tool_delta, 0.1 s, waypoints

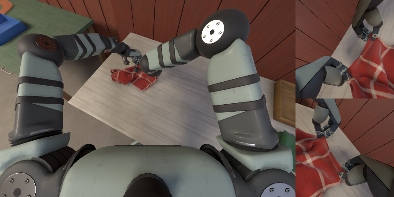R 41 543 422, -4 100 4, 39 -2 92, 0, tips 14 37 101, 18 49 104, 3 48 104, -11 45 103. L -63 540 507, 8 100 -3, -78 5 -62, 0, tips 14 -36 103, 17 -48 106, 4 -46 104, -10 -42 102. Base. Head 0 64. Camera 1400, 0 90 44, 100 0 0

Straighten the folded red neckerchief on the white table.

R494514512497499496500t500507497i500493497m500498499r500501500 L496486511503498496500t500488495i499510496m500503499r500500500 B500501500 E500495
